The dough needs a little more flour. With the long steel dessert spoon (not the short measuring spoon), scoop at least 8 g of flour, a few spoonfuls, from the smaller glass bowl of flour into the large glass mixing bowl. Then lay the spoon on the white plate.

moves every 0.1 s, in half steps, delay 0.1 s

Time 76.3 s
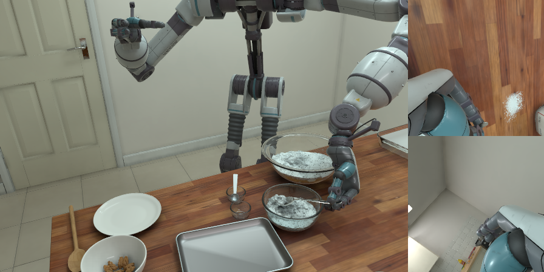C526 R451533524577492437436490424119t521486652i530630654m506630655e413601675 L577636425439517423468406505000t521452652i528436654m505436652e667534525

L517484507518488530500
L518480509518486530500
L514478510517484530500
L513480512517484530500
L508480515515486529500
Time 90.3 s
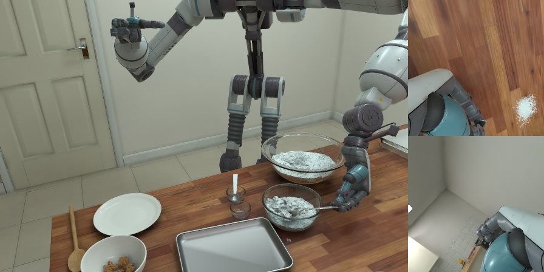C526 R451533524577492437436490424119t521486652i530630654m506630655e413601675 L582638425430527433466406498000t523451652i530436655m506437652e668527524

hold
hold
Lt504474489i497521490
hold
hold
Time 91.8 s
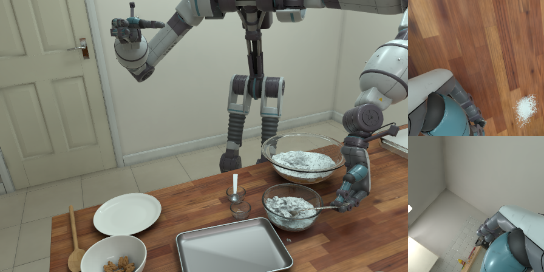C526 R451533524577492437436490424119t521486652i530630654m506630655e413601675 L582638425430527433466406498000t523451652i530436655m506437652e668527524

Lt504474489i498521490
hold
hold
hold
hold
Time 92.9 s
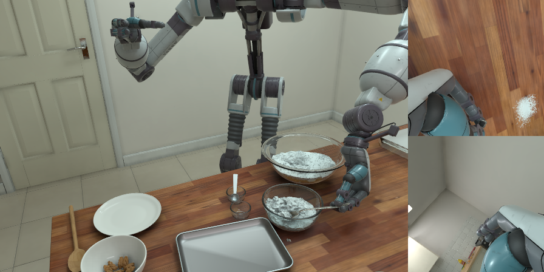C526 R451533524577492437436490424119t521486652i530630654m506630655e413601675 L582638425430527433466406498000t523451652i531436655m506437652e668527524

hold
hold
Li498521490
hold
hold
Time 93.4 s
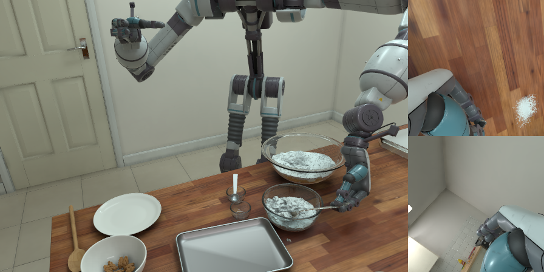C526 R451533524577492437436490424119t521486652i530630654m506630655e413601675 L582638425430527433466406498000t522451652i531436655m506437652e668527524

hold
hold
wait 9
Li497522489m501505497
hold
hold
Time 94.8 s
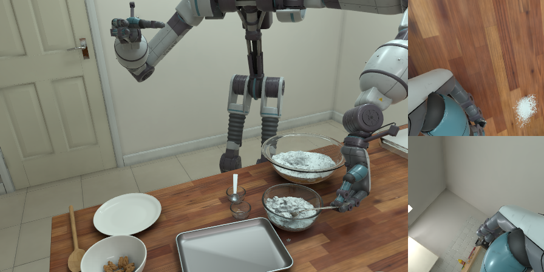C526 R451533524577492437436490424119t521486652i530630654m506630655e413601675 L582638425430527433466406498000t523451652i531437655m507437652e668527524

hold
hold
Lm500505498
hold
hold
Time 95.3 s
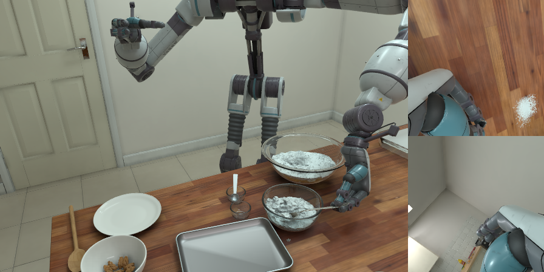C526 R451533524577492437436490424119t521486652i530630654m506630655e413601675 L582638425430527433466406498000t523451652i531437655m507437652e668527524

hold
hold
hold
hold
hold
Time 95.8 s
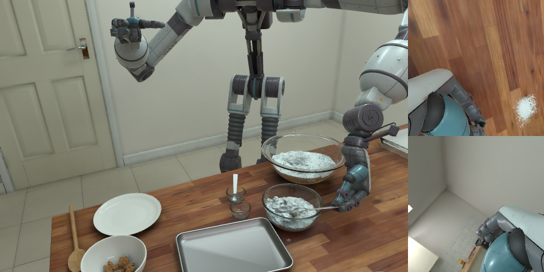C526 R451533524577492437436490424119t521486652i530630654m506630655e413601675 L582638425430527433466406498000t523451652i531437655m507437652e668527524

hold
hold
hold
hold
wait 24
Lm500504499
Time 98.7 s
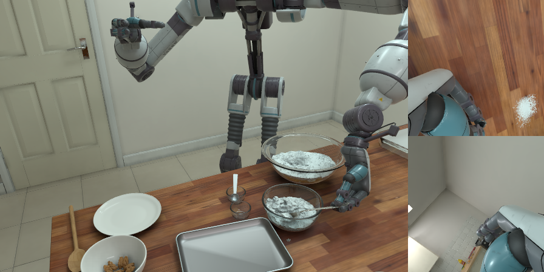C526 R451533524577492437436490424119t521486652i530630654m506630655e413601675 L582638425430527433466406498000t523451652i531437655m507437652e668527524

hold
hold
hold
hold
hold
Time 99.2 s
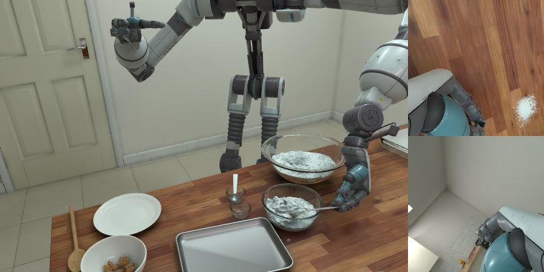C526 R451533524577492437436490424119t521486652i530630654m506630655e413601675 L582638425430527433466406498000t522451652i531437655m507437653e668527524

hold
hold
hold
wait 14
Lt504474489m500504498
hold
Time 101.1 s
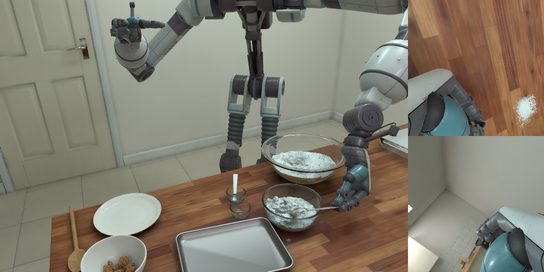C526 R451533524577492437436490424119t521486652i530630654m506630655e413601675 L582638425430527433466406498000t522451652i531437655m507437653e668527524

hold
hold
hold
hold
hold
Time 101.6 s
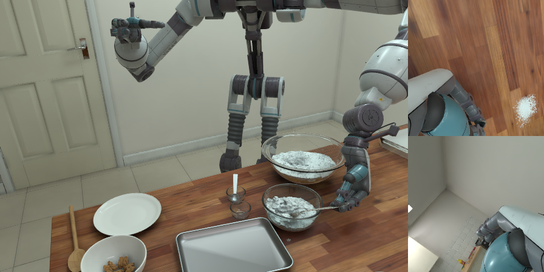C526 R451533524577492437436490424119t521486652i530630654m506630655e413601675 L582638425430527433466406498000t522451652i531437655m506437653e668527524

hold
hold
hold
hold
hold
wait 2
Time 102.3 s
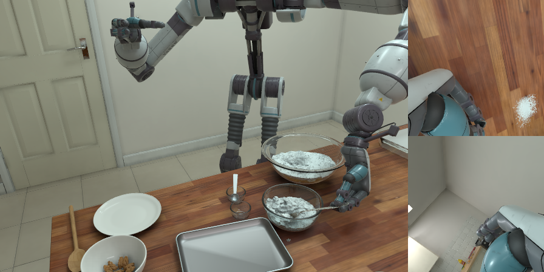C526 R451533524577492437436490424119t521486652i530630654m506630655e413601675 L582638425430527433466406498000t522451652i531437655m506437653e668527524

hold
hold
hold
hold
hold
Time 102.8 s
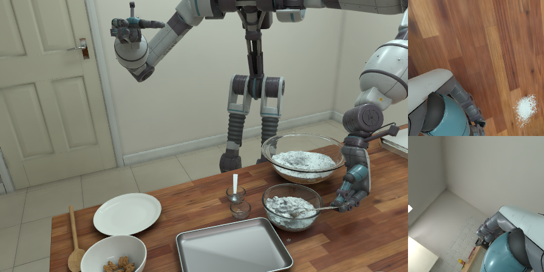C526 R451533524577492437436490424119t521486652i530630654m506630655e413601675 L582638425430527433466406498000t522451652i531437655m506437653e668527524

hold
hold
hold
hold
hold
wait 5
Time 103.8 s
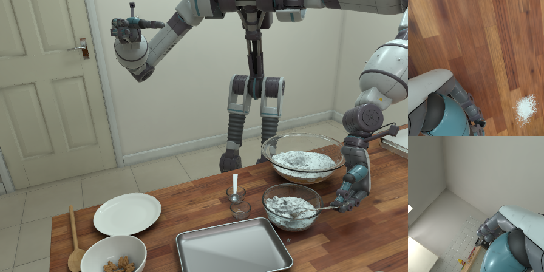C526 R451533524577492437436490424119t521486652i530630654m506630655e413601675 L582638425430527433466406498000t522451652i531437655m506437653e668527524

hold
hold
hold
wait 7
Lt503484494i498514494m500503498
Lt500497499i500502499m500501500
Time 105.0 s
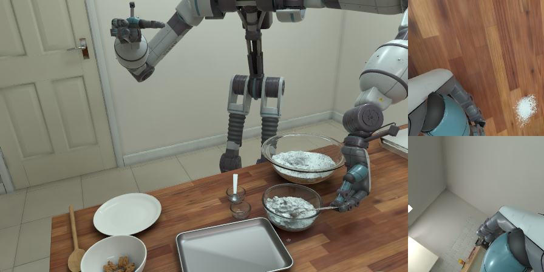C526 R451533524577492437436490424119t521486652i530630654m506630655e413601675 L582638425430527433466406498000t522451652i531437655m506437653e668527524

Lt500501500i500499500m500499500
hold
Lt500501500i500500499m500498500
Li500500499m500498500
Lt500504500i500497500m500495501
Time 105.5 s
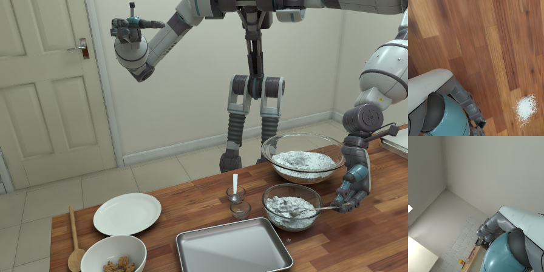C526 R451533524577492437436490424119t521486652i530630654m506630655e413601675 L582638425430527433466406498000t522454653i531434655m506436653e668527524

Lt500509500i500488500m500490501
Lt499511500i499486500m500488501
Lt499507501i499491500m500491501
Lt500502501m500495501
hold
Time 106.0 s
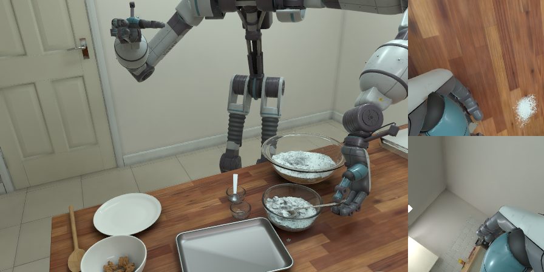C526 R451533524577492437436490424119t521486652i530630654m506630655e413601675 L582638425430527433466406498022t521464653i530421654m506423654e668527524

Lt500499500
hold
hold
hold
L500500500498498499500
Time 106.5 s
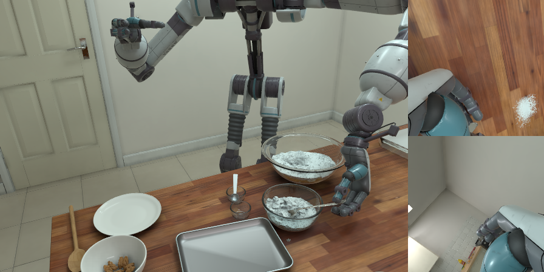C526 R451533524577492437436490424119t521486652i530630654m506630655e413601675 L582638425430527433466406498022t522463653i530421654m506422655e668527524

L498500501499494498500
L498500501502488494500
L496496501502480492500
L494496500503474488500
L491498502503472488500
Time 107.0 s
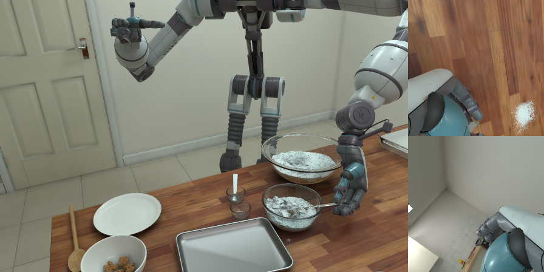C526 R451533524577492437436490424119t521486652i530630654m506630655e413601675 L582638425439530427462408493022t522463653i530421654m506421655e668528524

L492494500503472488500
L494498500504472487500
L492496500504470487500
L492496500504470487500
L492498500501470488500
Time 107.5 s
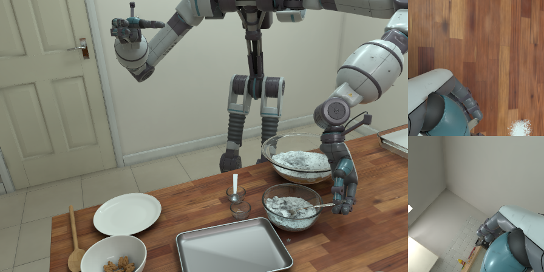C526 R451533524577492437436490424119t521486652i530630654m506630655e413601675 L581638425463539415455413480022t521463653i530421654m506421655e660529520

L492498498501472488500
L492498500504472487500
L492496498504470487500
L492498498503472488500e443498473
L494500498502480492500
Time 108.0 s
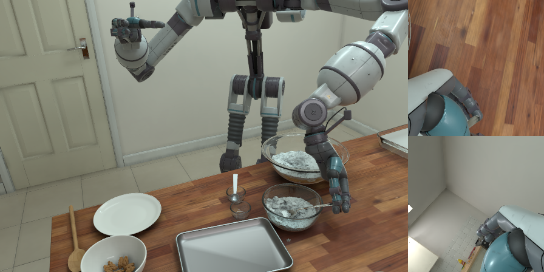C526 R451533524577492437436490424119t521486652i530630654m506630655e413602675 L580637425490543411453419466022t521463653i530421654m506421655e648530513

L496498499502488494500
L498500499
hold
L501500498500498500500
L500500500
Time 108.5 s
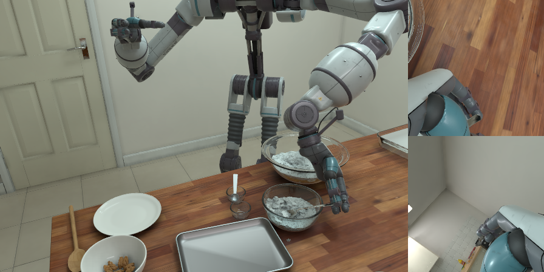C526 R451533524577492437436490424119t521486652i530630654m506630655e413601675 L580637425498545411453421461022t521463653i530421654m506421655e642530510

hold
hold
hold
hold
hold
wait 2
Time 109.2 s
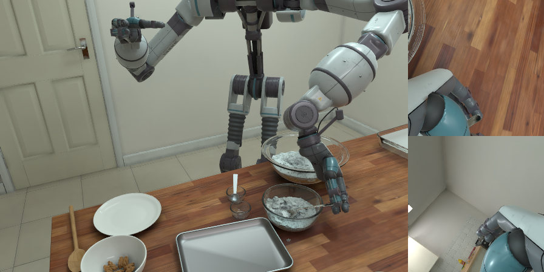C526 R451533524577492437436490424119t521486652i530630654m506630655e413601675 L580637425499545411453421461022t521463653i530421654m506421655e642530510

L501500502500502500500
L502502507502502501500
L505504512502502499500
L505504512504504499500
L505504512
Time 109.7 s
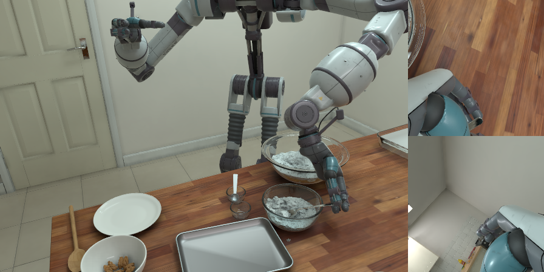C526 R451533524577492437436490424119t521486652i530630654m506630655e413601675 L581638426498546411452421461022t521463653i530421654m506421655e643530511

L502502509502502501500
L500502506
hold
hold
hold
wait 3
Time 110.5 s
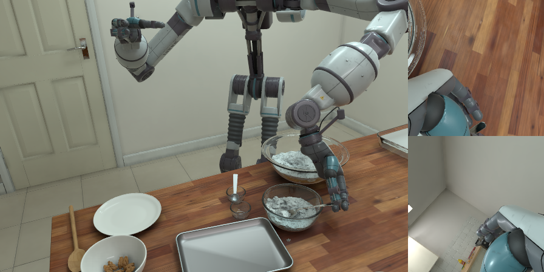C526 R451533524577492437436490424119t521486652i530630654m506630655e413601675 L581638428496547412452422460022t521463653i530421654m506421655e644530511

hold
Lt500498500i499501500m499501500
Lt500495500i499504500m499505500
Lt500495500i500505500m500505500
Lt500495500i500505500m500505500
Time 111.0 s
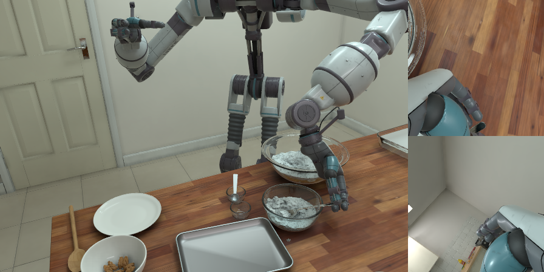C526 R451533524577492437436490424119t521486652i530630654m506630655e413601675 L581638428496547412452422460018t522461653i530422655m506423655e644530511

Lt500495500i500505500m500505500
Lt500495500i500505500m500505500
Lt499500500i500505500m500506500
Lt500501500i500505500m500506500
Li500505500
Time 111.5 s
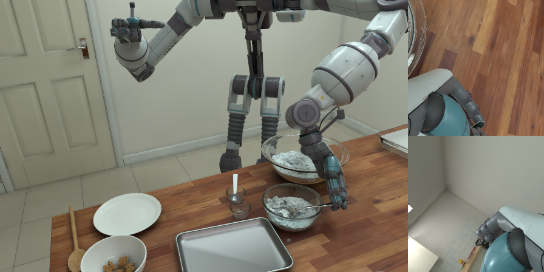C526 R451533524577492437436490424119t521486652i530630654m506630655e413601675 L581638428496547412452422460004t522455654i530430655m506432655e644530511

Lt501492498i500503499m500501499
Lt502481494i500509496m501503497
Lt503472489i499514492m501507495
Lt503473488i499517491m501508495
Lt503474489i499517492m500509496
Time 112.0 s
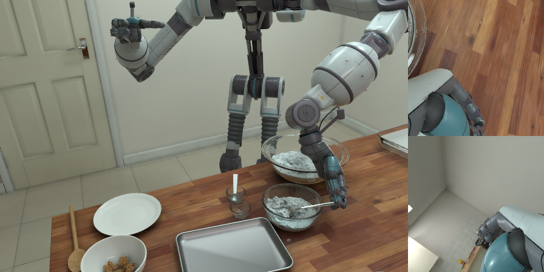C526 R451533524577492437436490424119t521486652i530630654m506630655e413601675 L581638428496547412452422460000t522451652i530435654m506435653e644530511

hold
hold
hold
hold
hold
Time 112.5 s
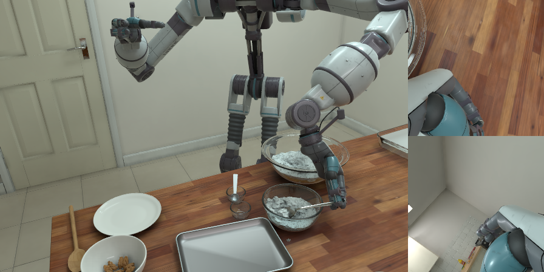C526 R451533524577492437436490424119t521486652i530630654m506630655e413601675 L581638428496547412452422460000t521451652i528434653m505436654e644530511

hold
hold
hold
hold
hold
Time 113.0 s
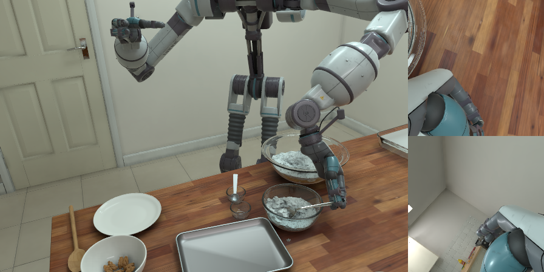C526 R451533524577492437436490424119t521486652i530630654m506630655e413601675 L581638428496547412452422460000t521451652i528434653m505436654e644530511

hold
hold
hold
hold
hold
hold
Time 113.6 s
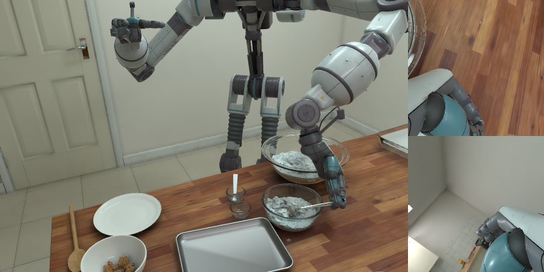C526 R451533524577492437436490424119t521486652i530630654m506630655e413601675 L581638428496547412452422460000t521451652i528434653m505436654e644530511

Lt502475490i501518492
hold
hold
hold
hold
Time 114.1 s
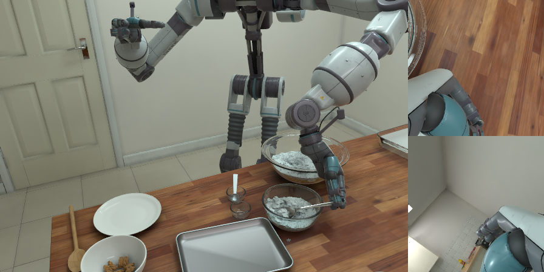C526 R451533524577492437436490424119t521486652i530630654m506630655e413601675 L581638428496547412452422460000t521451652i527434653m505436654e644530511

hold
hold
hold
hold
hold
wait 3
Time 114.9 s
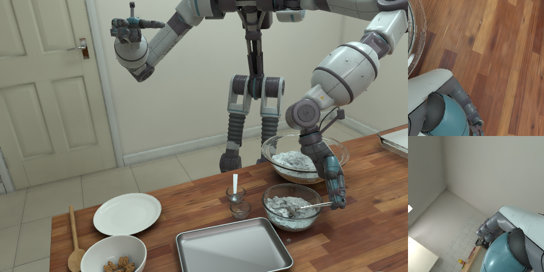C526 R451533524577492437436490424119t521486652i530630654m506630655e413601675 L581638428496547412452422460000t521451652i527434653m505436654e644530511

hold
hold
hold
hold
hold
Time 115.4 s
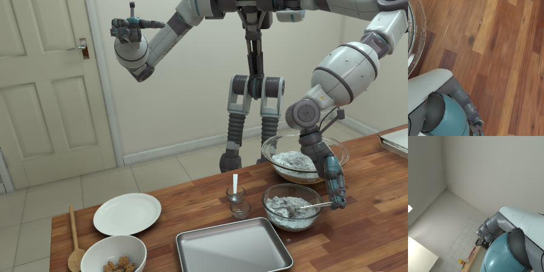C526 R451533524577492437436490424119t521486652i530630654m506630655e413601675 L581638428496547412452422460000t521451652i527434653m505436654e644530511

hold
hold
hold
hold
hold
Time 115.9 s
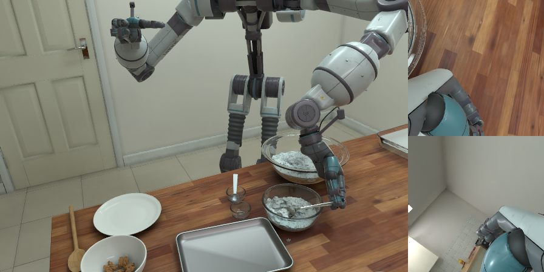C526 R451533524577492437436490424119t521486652i530630654m506630655e413601675 L581638428496547412452422460000t521451652i527434653m505436654e644530511

hold
hold
hold
hold
hold
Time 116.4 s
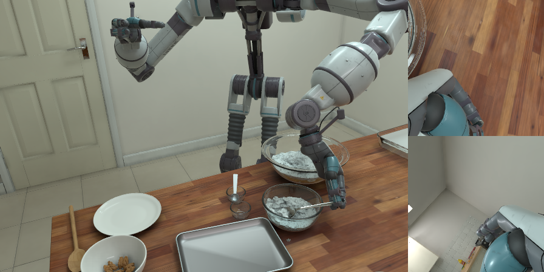C526 R451533524577492437436490424119t521486652i530630654m506630655e413601675 L581638428496547412452422460000t521451652i527434653m505436654e644530511

hold
hold
hold
hold
hold
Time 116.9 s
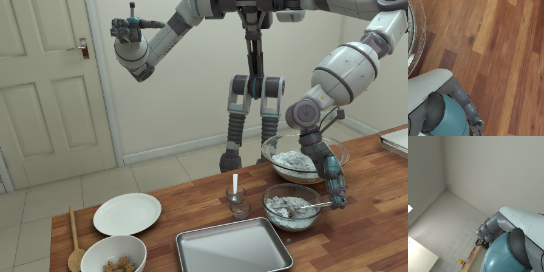C526 R451533524577492437436490424119t521486652i530630654m506630655e413601675 L581638428496547412452422460000t521451652i527434653m505436654e644530511

hold
Lt502475490i502519492m501508496
hold
hold
hold
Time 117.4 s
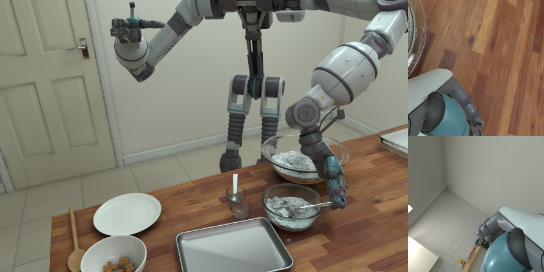C526 R451533524577492437436490424119t521486652i530630654m506630655e413601675 L581638428496547412452422460000t520451652i527435654m505436654e644530511

hold
hold
hold
hold
hold
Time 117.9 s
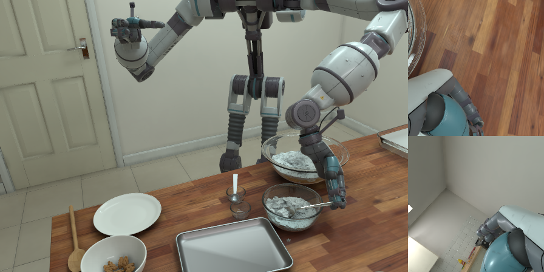C526 R451533524577492437436490424119t521486652i530630654m506630655e413601675 L581638428496547412452422460000t520451652i527435654m505436654e644530511

hold
hold
hold
hold
hold
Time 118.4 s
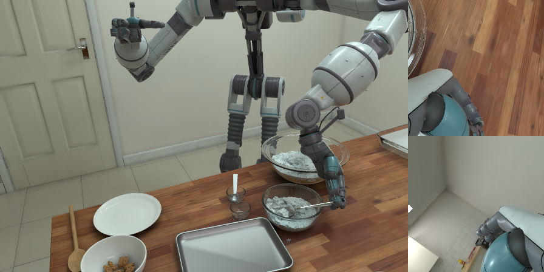C526 R451533524577492437436490424119t521486652i530630654m506630655e413601675 L581638428496547412452422460000t520451652i527435654m505436654e644530511

L499498498499502502500
L497496495498506501500
L494494492495512503500
L493490490492516506500
L493488488489518509500
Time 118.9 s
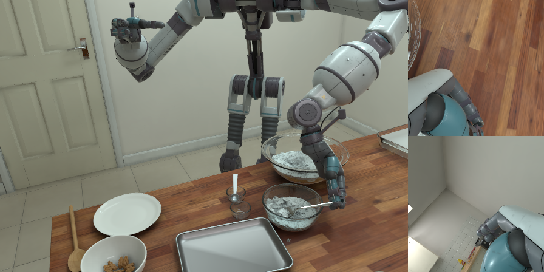C526 R451533524577492437436490424119t521486652i530630654m506630655e413601675 L580637427490545411451420465000t520451652i527435653m505435654e646530512

L496486486490518512500
L499488487491516516500
L501488488491516518500
L503490490490514520500
L505490491491514523500
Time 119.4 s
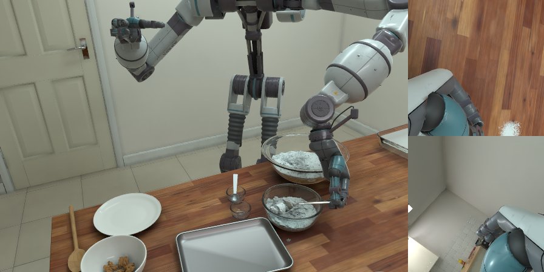C526 R451533524577492437436490424119t521486652i530630654m506630655e413601675 L578633423473535410457412479000t520451652i527435653m505435654e654530516

L506490493495512524500
L507492498499510527500
L510492501502506528500
L512492503504504528500
L510490503504504528500
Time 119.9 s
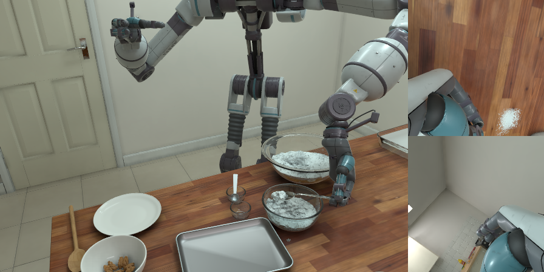C526 R451533524577492437436490424119t521486652i530630654m506630655e413601675 L580631422460525412477404484000t520451652i527436653m505435654e665530522

L509494505507504527500
L507494504507506527500
L507492504507504527500
L505492504506504524500
L503492505504504522500
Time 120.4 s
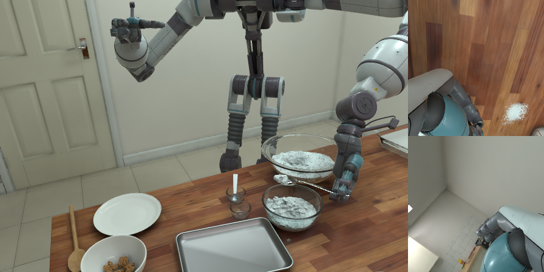C526 R451533524577492437436490424119t521486652i530630654m506630655e413601675 L581628423452519414499402479000t520451652i527436653m505435654e672530528

L499494504502502515500
L499498502501502511500
L499500502
hold
hold
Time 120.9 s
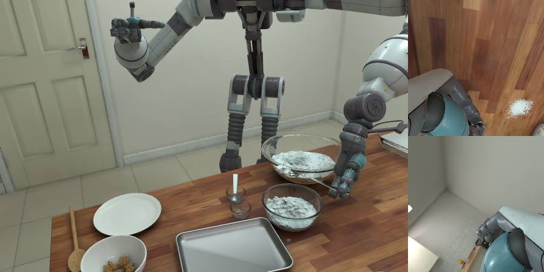C526 R451533524577492437436490424119t521486652i530630654m506630655e413602675 L581627424449515416509403477000t520451652i527436653m505435654e674529530

hold
L500500500
hold
hold
L504498507501500502500
L510494517503500505500
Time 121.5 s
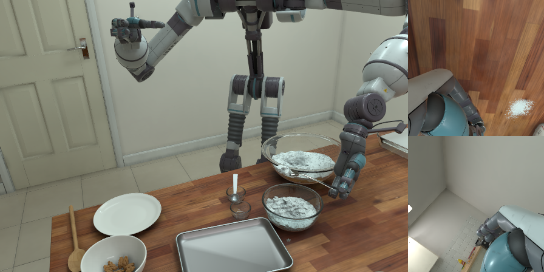C526 R451533524577492437436490424119t521486652i530630654m506630655e413601675 L581627424448515416509403477000t520451652i527436653m505435654e674529530

L518490530504500507500
L527484545506500510500
L535482560508500509500
L537482573509502507500
L539484582508502500500e560494567
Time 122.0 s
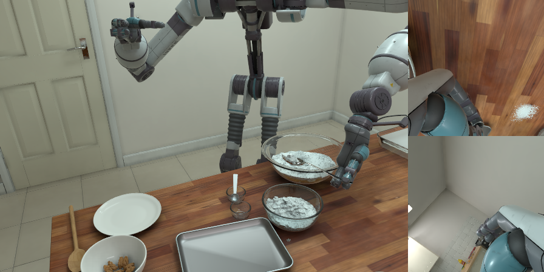C526 R451533524577492437436490424119t521486652i530630654m506630655e413601675 L586624433448515416515405473000t520451652i527436653m505435654e683526537

L540486586507504496500e564506576
L541488589507506491500
L539490588508508488500
L535486581512506480500
L532488571517502476500
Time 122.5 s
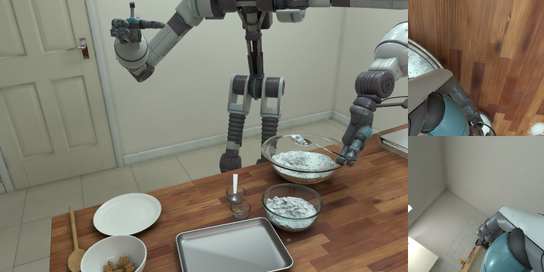C526 R451533524577492437436490424119t521486652i530630654m506630655e413602675 L597621455446524419509406466000t520451652i527436653m505435654e698525556

L524490553522498473500
L517490536525496472500
L509490521525494470500
L504490516525494470500
L503488511525492470500
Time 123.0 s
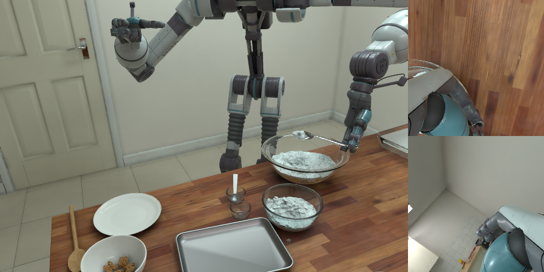C526 R452533524577492437436490424119t521486652i530630654m506630655e413602675 L604619469456550425488414450000t520451652i527436653m505435654e701524560

L501486511525492470500
L500488508525492470500
L498488508525492470500e454482437
L496488505526492468500
L495486505526492468500
